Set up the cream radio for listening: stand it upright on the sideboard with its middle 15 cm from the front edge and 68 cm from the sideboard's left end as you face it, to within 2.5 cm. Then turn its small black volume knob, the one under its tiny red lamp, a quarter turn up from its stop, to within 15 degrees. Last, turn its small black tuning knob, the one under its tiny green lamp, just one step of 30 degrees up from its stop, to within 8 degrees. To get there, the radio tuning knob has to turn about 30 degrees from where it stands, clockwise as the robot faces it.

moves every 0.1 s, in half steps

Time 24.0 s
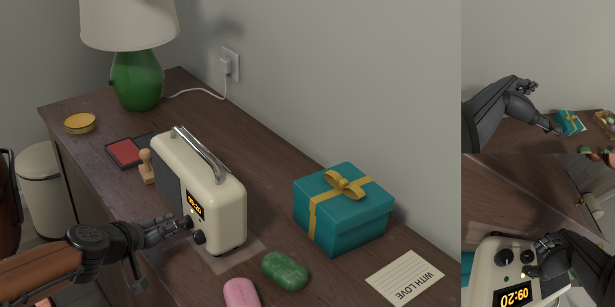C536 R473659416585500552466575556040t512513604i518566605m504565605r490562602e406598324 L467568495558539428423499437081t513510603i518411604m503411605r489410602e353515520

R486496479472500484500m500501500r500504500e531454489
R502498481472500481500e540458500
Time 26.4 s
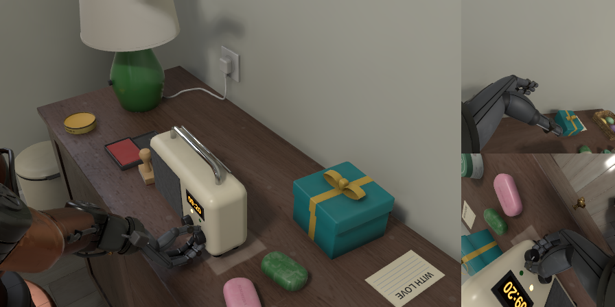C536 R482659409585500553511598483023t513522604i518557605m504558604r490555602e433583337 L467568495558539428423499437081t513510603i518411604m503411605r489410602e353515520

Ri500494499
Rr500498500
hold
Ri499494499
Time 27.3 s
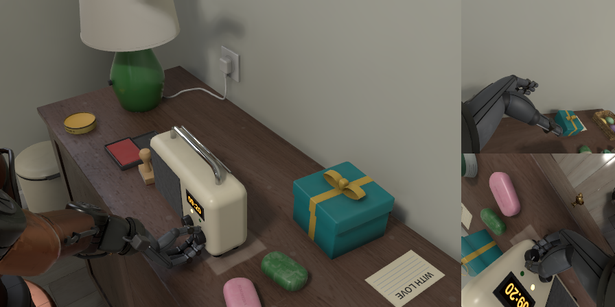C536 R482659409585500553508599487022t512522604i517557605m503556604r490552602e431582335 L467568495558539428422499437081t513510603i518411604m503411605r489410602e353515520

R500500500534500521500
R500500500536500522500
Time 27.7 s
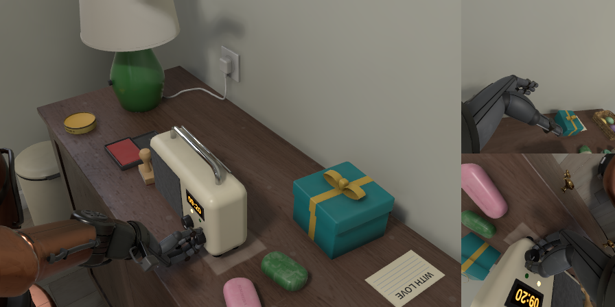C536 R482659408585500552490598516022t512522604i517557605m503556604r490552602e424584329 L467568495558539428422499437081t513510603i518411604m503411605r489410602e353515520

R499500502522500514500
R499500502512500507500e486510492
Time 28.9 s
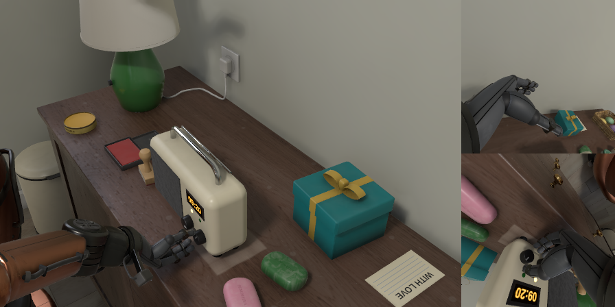C536 R478658406585500552485596524039t512513604i517566605m503564605r490563603e418585325 L467568495558539428422499437081t513510603i518411604m503411605r489410602e353516520

R455478481481500488500i500502500
R455476486475500483500
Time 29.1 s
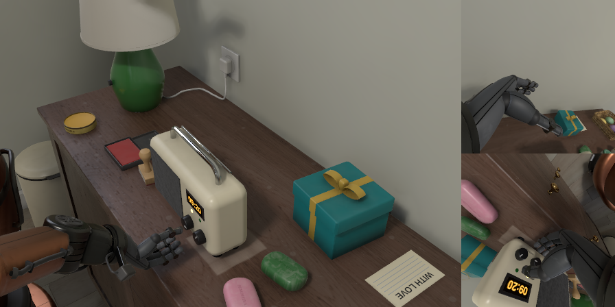C536 R472656404585500552490598516042t512512604i517567605m503566605r490567602e417582323 L467568495558539428422499437081t513510603i518411604m503411605r489410602e353516520

R459474491472498481500m500501500e519470505
R463474492470498480500
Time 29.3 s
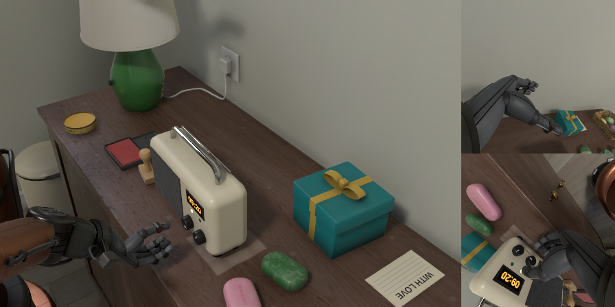C536 R468653403585500553497600504043t512511604i517567605m503566605r490567602e419579323 L467568495558539428423499437081t513510603i518411604m503411605r489410602e353516520

R463476492469500479500
R463476492469500481500
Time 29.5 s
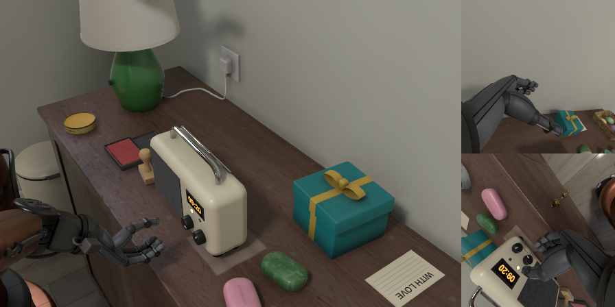C536 R464651402585500553505600492043t512511604i517567605m503567605r490567602e421578324 L467568495558539428422499437081t513510603i518411604m503411605r489410602e353516520

R465476493472500484500
R475482496480500487500
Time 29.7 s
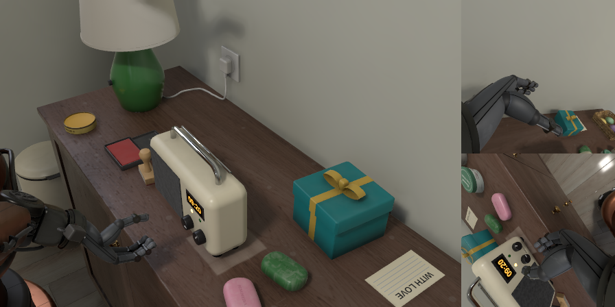C536 R460648402585501553510598482043t512511604i517567605m503567605r490567602e422577325 L467568495558539428422499437081t513510603i518411604m503411605r489410602e353516520

R484490498487500490500
R491496498
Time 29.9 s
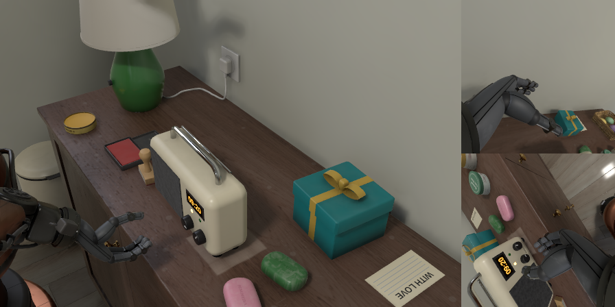C536 R459647402585500553513597479043t512511604i517567605m503567605r490567602e422578325 L467568495558539428423499437081t513510603i518411604m503411605r489410602e353516520

R497498500498500499500
hold
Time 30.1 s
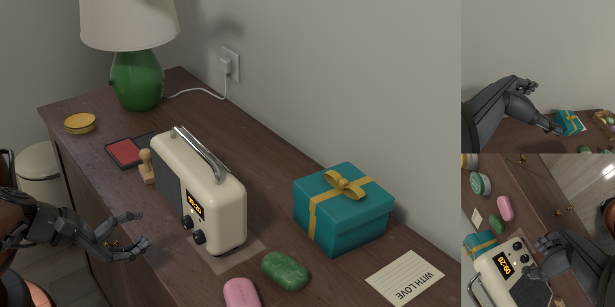C536 R459647402585500553513597478043t512511604i517567605m503567605r490567602e422578325 L467568495558539428423499437081t513510603i518411604m503411605r489410602e353516520

hold
hold
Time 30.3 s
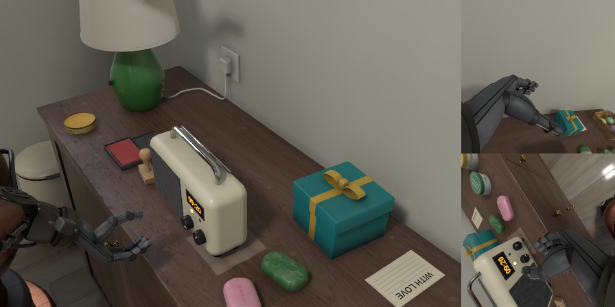C536 R459647402585500553513597478043t512511604i517567605m503567605r490567602e422578325 L467568495558539428423499437081t513510603i518411604m503411605r489410602e353516520

hold
hold
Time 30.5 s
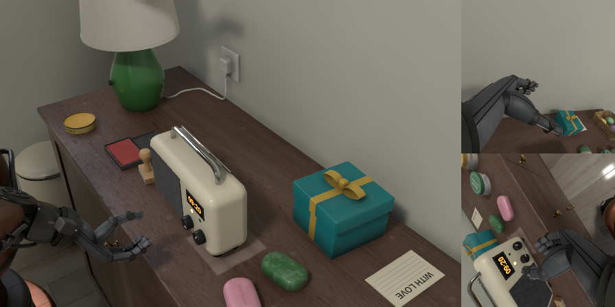C536 R459647402585500553513597478043t512511604i517567605m503567605r490567602e422578325 L467568495558539428423499437081t513510603i518411604m503411605r489410602e353516520

hold
hold
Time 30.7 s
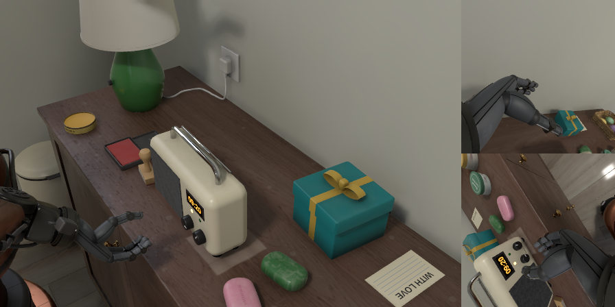C536 R459647402585500553513597478043t512511604i517567605m503567605r490567602e422578325 L467568495558539428423499437081t513510603i518411604m503411605r489410602e353516520

hold
hold
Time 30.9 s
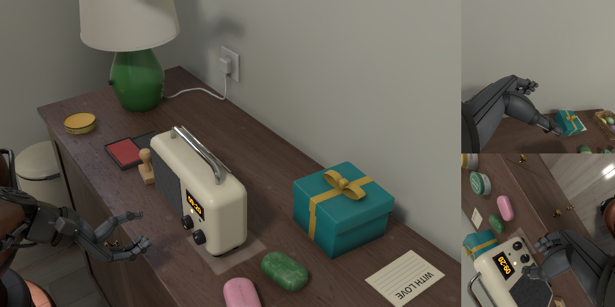C536 R459647402585500553513597478043t512511604i517567605m503567605r490567602e422578325 L467568495558539428423499437081t513510603i518411604m503411605r489410602e353516520

done
